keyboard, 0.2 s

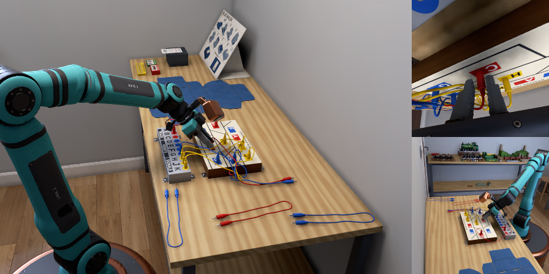R 21 739 1212, 65 76 -5, 8 0 100, 19. Camera 1604, 0 51 86, 100 -1 0

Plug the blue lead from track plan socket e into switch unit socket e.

> a13 r17 w1
